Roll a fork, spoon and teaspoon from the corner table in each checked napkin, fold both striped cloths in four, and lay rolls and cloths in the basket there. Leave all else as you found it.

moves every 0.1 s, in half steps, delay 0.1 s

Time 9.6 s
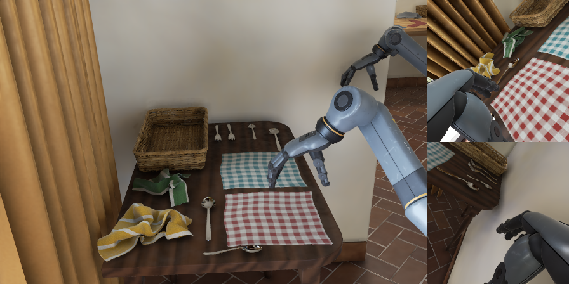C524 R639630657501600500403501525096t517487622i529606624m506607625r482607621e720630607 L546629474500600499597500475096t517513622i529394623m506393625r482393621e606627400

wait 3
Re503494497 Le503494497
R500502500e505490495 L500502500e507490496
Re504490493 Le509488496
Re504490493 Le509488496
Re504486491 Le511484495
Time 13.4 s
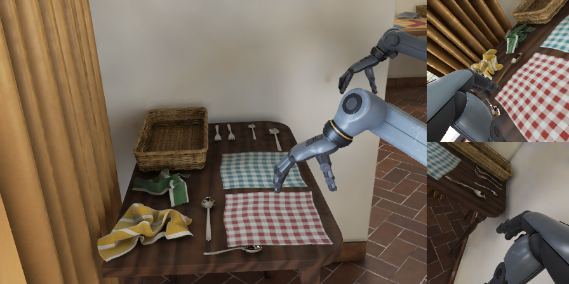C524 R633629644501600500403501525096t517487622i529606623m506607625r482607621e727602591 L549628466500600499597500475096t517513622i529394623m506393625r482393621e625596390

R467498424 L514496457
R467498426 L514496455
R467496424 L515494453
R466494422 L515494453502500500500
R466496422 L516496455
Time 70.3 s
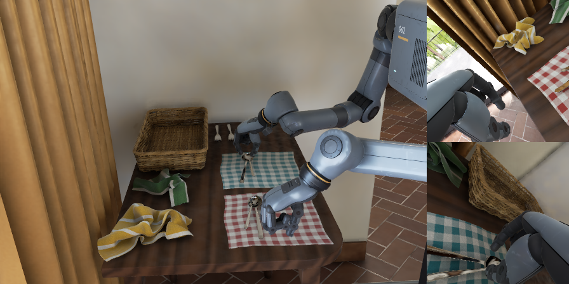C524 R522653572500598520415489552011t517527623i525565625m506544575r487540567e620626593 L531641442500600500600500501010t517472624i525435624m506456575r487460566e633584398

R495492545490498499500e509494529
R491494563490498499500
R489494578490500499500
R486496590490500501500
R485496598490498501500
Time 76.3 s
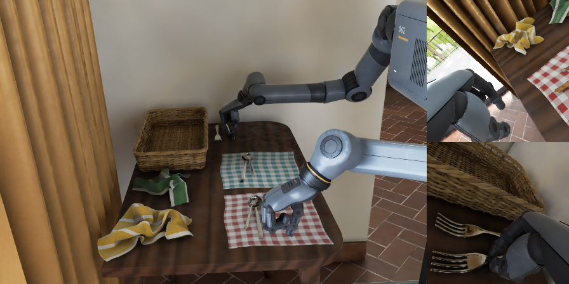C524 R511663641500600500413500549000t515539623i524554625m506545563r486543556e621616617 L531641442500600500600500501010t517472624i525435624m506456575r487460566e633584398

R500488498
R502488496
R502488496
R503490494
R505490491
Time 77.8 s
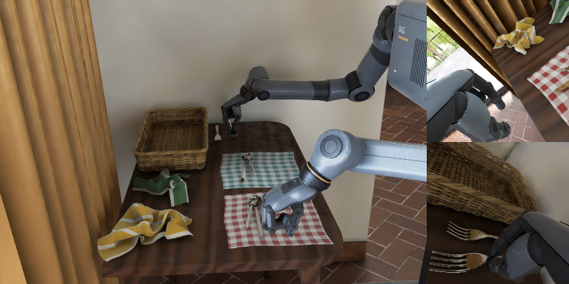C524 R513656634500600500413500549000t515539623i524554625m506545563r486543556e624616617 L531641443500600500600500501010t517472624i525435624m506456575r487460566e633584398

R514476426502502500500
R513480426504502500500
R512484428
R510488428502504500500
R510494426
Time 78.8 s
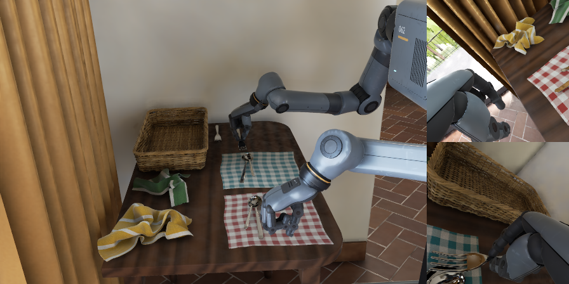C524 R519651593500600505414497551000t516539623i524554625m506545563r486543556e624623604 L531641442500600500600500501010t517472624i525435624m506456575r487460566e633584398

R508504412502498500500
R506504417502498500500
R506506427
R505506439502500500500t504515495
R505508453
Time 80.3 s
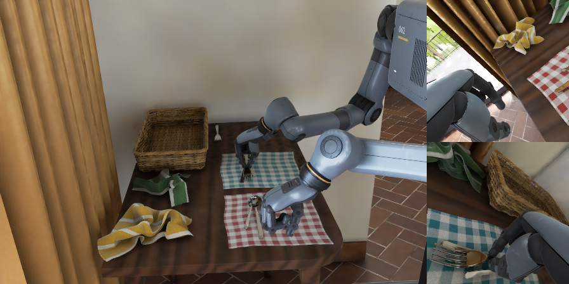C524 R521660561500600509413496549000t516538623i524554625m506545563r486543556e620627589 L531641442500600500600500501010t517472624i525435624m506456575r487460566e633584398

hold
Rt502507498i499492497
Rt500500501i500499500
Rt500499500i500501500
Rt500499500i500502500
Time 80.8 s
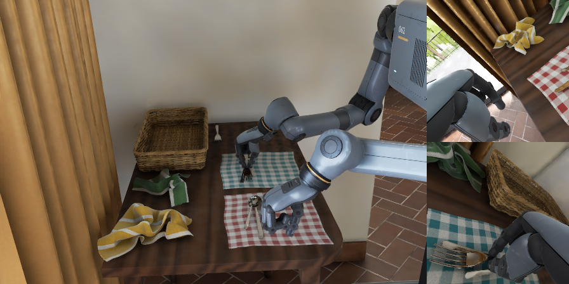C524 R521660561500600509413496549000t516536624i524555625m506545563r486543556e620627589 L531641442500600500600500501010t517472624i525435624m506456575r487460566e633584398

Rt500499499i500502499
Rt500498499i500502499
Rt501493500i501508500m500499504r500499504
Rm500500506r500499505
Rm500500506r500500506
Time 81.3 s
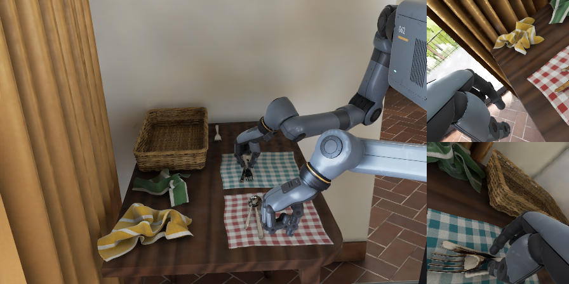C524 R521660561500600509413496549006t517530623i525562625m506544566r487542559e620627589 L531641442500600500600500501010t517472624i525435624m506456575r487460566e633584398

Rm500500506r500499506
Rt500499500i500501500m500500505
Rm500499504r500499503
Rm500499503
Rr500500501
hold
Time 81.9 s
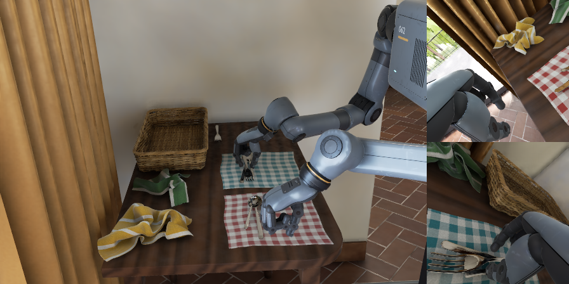C524 R521660561500600509413496549009t517529623i525564625m506544574r487540566e620627589 L531641442500600500600500501010t517472624i525435624m506456575r487460566e633584398

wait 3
R500484500
R500470500e491496505
R500470500
R500476502500500502500
R499482510498500504500
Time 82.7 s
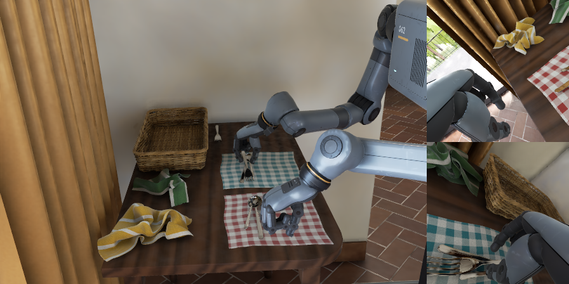C524 R521655562500600509413495549009t517529623i525564625m506543575r487541566e619626590 L531641442500600500600500501010t517472624i525435624m506456575r487460566e633584398

R498488518498500504500
R496490531499500506500
R491492543501498506500
R490494555501498506500
R488494566499500506500
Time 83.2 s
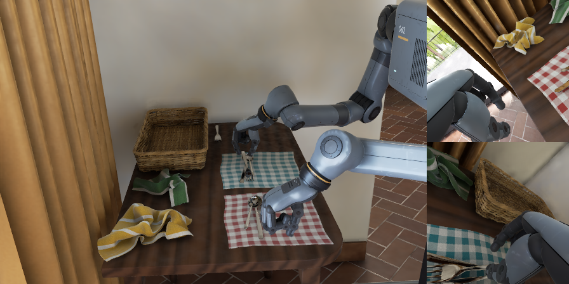C524 R520651569495600508413491549009t517529623i525564625m506543575r487541566e622626595 L531641442500600500600500501010t517472624i525435624m506456575r487460566e633584398

R487494576499500506500
R485496582499498506500e515488545
R482498591499498506500
R483498593499498506500
R491498557
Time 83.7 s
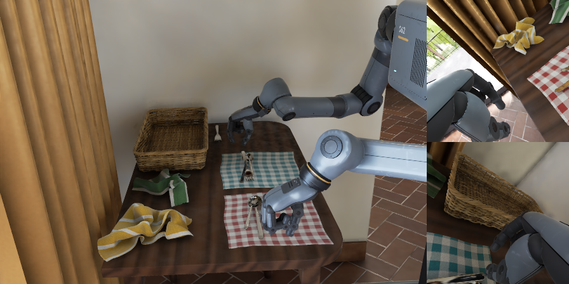C524 R516650589490599507413487548009t517529623i525564625m506543575r487541566e626623604 L531641442500600500600500501010t517472624i525435624m506456575r487460566e633584398

R498498518
R500500500
hold
hold
hold
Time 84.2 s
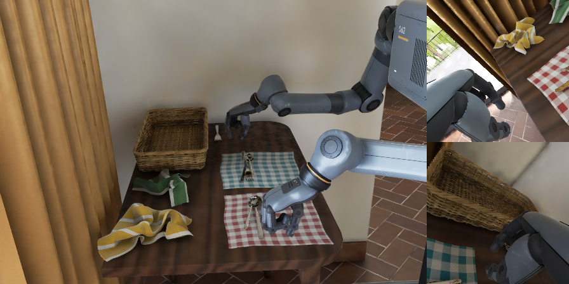C524 R515650597488599507413486548009t517529623i525564625m506543575r487541566e627622607 L531641442500600500600500501010t517472624i525435624m506456575r487460566e633584398

R502500520500498498500t500493500i501506500
R505500540498494496500t500488500i501512500
R505502546497492494500t500484500i501516500
R503502546497490494500t500483500i502517500
R501504544497490494500t500482500i502517500
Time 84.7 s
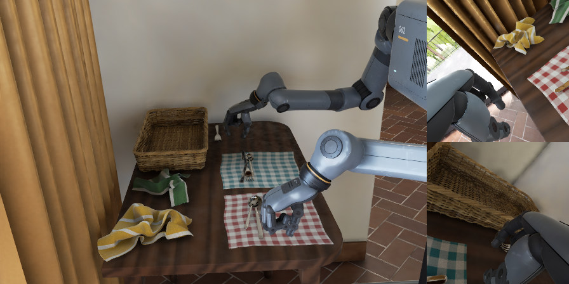C524 R515651605491599505411490544030t517515624i526579625m506543575r487541566e629620612 L531641442500600500600500501010t517472624i525435624m506456575r487460566e633584398

R501504544500492496500t500482500i502517500
R501504544500492496500t500482499i501515500
R501506542497492494500t500487498i501511499e501480530
R499506542497492494500i501506499e499480528
R497506543497492494500
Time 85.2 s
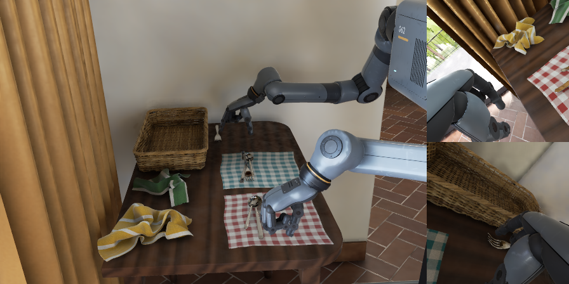C524 R516652616496600502407495536068t517489622i529603624m506543575r487541566e629616619 L531641442500600500600500501010t517472624i525435624m506456575r487460566e633584398

R497506543497492494500i500502499
R497508541498492496500
R497508541500492498500
R497510541500492498500
R495512541500494498500
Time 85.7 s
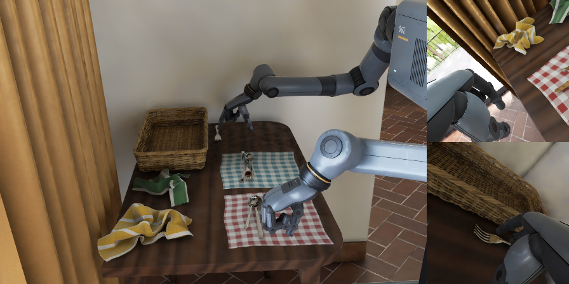C524 R515654627499600500404499530070t516487622i529605624m506543575r487541566e628612623 L531641442500600500600500501010t517472624i525435624m506456575r487460566e633584398

R492514539500496500500
R492518537500496500500
R492516535500494500500
R495510523
hold
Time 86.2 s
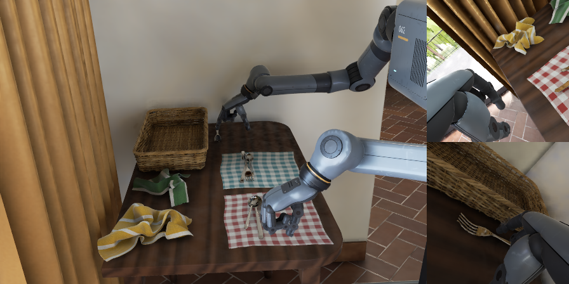C524 R513658637500600500403500524070t516487622i529605623m506543575r487541566e626609626 L531641442500600500600500501010t517472624i525435624m506456575r487460566e633584398

R500500500
hold
hold
hold
hold
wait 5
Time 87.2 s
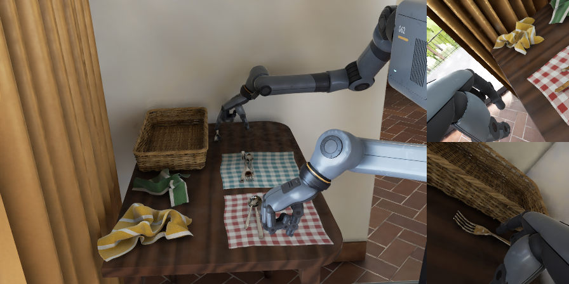C524 R513659638500600500403500524070t516487622i529605623m506543575r487541566e626609626 L531641442500600500600500501010t517472624i525435624m506456575r487460566e633584398

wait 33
R490500501
R482502500
R482506500
R486510500
R492510501
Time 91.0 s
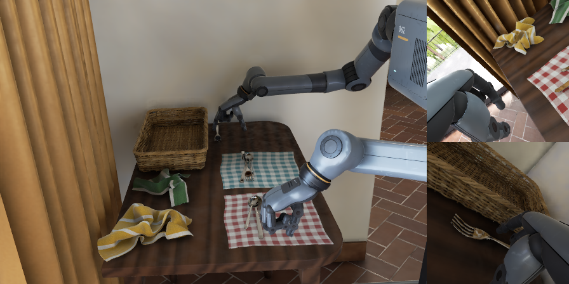C524 R510660639500600500403500524070t516487622i529605623m506543575r487541566e623609625 L531641442500600500600500501010t517472624i525435624m506456575r487460566e633584398

R498510500
R502514500
R502516500
R500512500
hold
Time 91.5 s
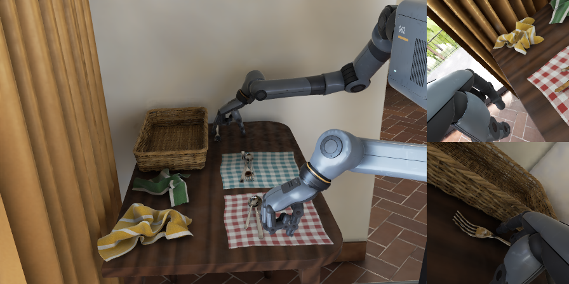C524 R509663639500600500403500524070t516487622i529605623m506543575r487541566e622610624 L531641442500600500600500501010t517472624i525435624m506456575r487460566e633584398

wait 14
Rt501503501i500499501
Rt500512502i499489502
Rt500517501i498483501
Rt500514500
Rt500511500i499490500
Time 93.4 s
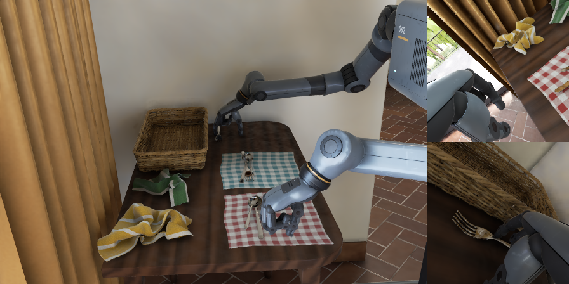C524 R509663639500600500403500524049t517501624i528591625m506543575r487541566e621610624 L531641442500600500600500501010t517472624i525435624m506456575r487460566e633584398

Rt500512500i499489500
Rt500515500i499488500
Ri499489500
Rt500508500i499488500
Rt500506500i499488500
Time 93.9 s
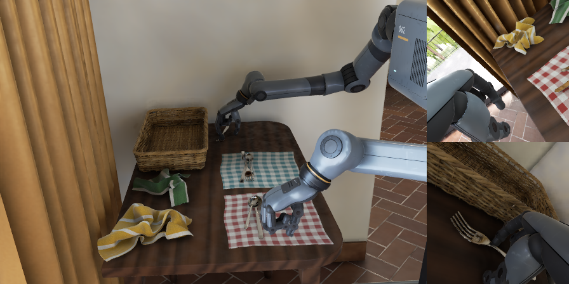C524 R509663639500600500403500524023t517519623i526575625m506543575r487541566e621610624 L531641442500600500600500501010t517472624i525435624m506456575r487460566e633584398

Rt500507500i500494500
Rt500501500
Rt500503499i499494498m500500499
Rt500501500i500497500m500501500
Rt500504500
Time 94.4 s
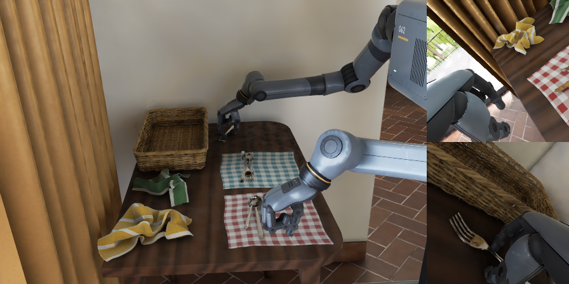C524 R509663639500600500403500524011t517526623i525563624m506544574r487541566e621610624 L531641442500600500600500501010t517472624i525435624m506456575r487460566e633584398

Rm500500501
Rt500504499i499495498m500500499
Rt501509498i499489497m500500497r500500497
Rt500500501i500501500m500499500r500500501
Rm500500501
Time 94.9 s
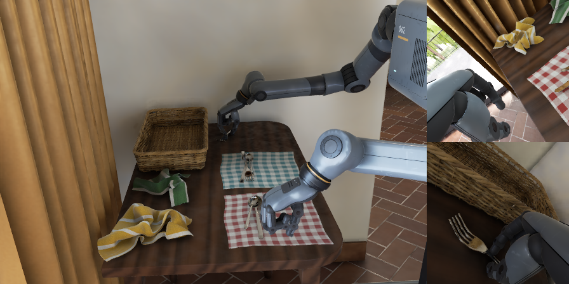C524 R509663639500600500403500524001t517533622i524557623m506544573r487541565e621610624 L531641442500600500600500501010t517472624i525435624m506456575r487460566e633584398

Rt499496501r500500502
hold
hold
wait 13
R500500500500514500500
R500500500500526500500
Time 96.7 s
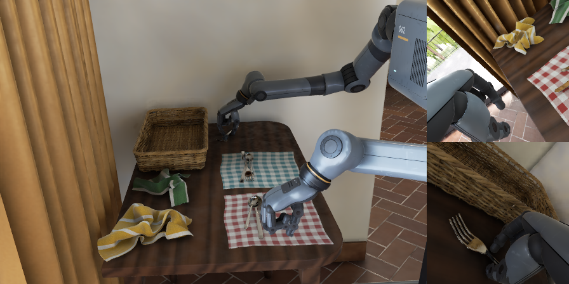C524 R509663639500600500403500524008t517529624i525563625m506544575r487541567e621610624 L531641442500600500600500501010t517472624i525435624m506456575r487460566e633584398

R500500496500530500500
R500500498500530500500
R498500498500530500500
R498500498500530500500
R500500498500530500500
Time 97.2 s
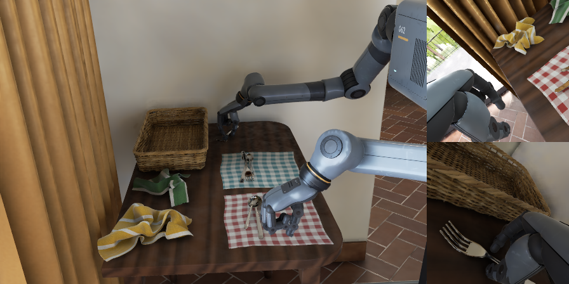C524 R509664638500600500413500549008t517529624i525563625m506544575r487541567e620614618 L531641442500600500600500501010t517472624i525435624m506456575r487460566e633584398

R500500498502530500500
R498500498502530500500
R500500498500526500500
R500500500500516500500
hold
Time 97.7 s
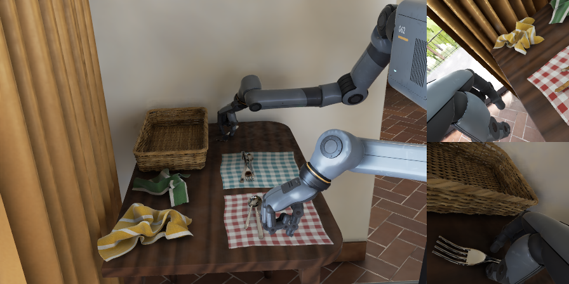C524 R509663638500600500431500572008t517529624i525563625m506544575r487541567e615617612 L531641442500600500600500501010t517472624i525435624m506456575r487460566e633584398

hold
hold
Rt500505500i499496500
hold
Rt500505500i499496500
Rt500505500i499496500
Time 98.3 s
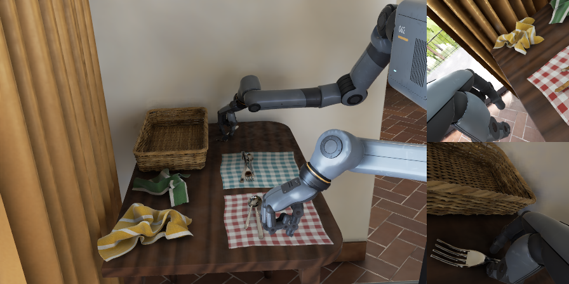C524 R509663638500600500432500573004t517532624i525560625m506544575r487541567e615617612 L531641442500600500600500501010t517472624i525435624m506456575r487460566e633584398

Rt500505500i499496500
Rt500505500i499495500
Rt500505500i499495500
Rt501503499i500497499
Rt501509497i499491496m500500498r500500497
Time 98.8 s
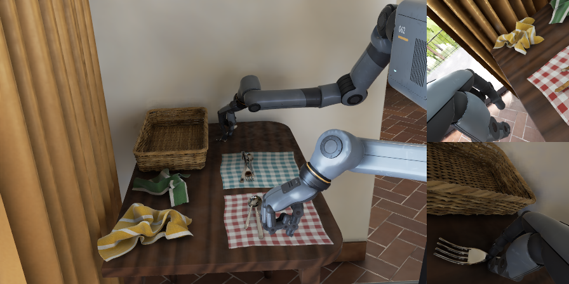C524 R509663638500600500432500573000t516537624i524556626m506544575r487541567e615617612 L531641442500600500600500501010t517472624i525435624m506456575r487460566e633584398

Rt502514494i499486493m500500497
Rt503515494i499486493m500500497r500500497
Rt504516495i499485494m500500497r500500497
Rt505515495m500500497r500500497
Rm500500497r500500497
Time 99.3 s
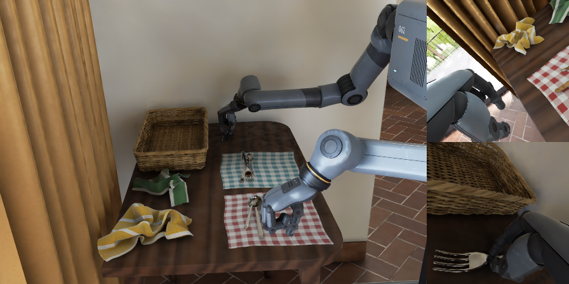C524 R509664638500600500432500573000t515539623i524554624m506544571r487541563e615617612 L531641442500600500600500501010t517472624i525435624m506456575r487460566e633584398

Ri499485493m500500497r500500497
hold
Rm500500497r500501497
hold
Rm500500497
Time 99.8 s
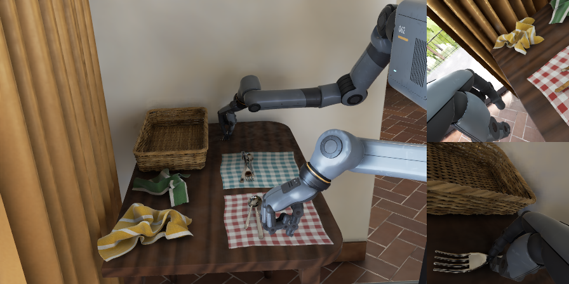C524 R509664638500600500432500573000t514540623i524554624m506544567r487541559e615617612 L531641442500600500600500501010t517472624i525435624m506456575r487460566e633584398

Rt506515495m500501498r500501499
hold
R500496500
R500490500
R500486500
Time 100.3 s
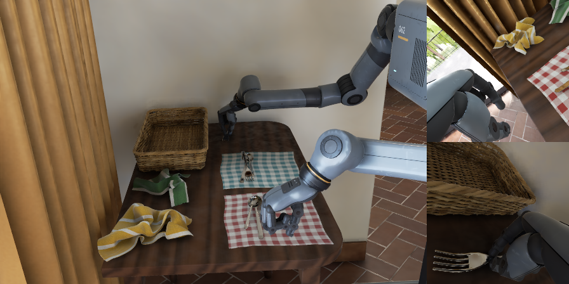C524 R509663638500600500432500573000t515539623i524554624m506545564r486542557e615617612 L531641442500600500600500501010t517472624i525435624m506456575r487460566e633584398

R502486498
R502488498
R504490496
R503490494
R505490491
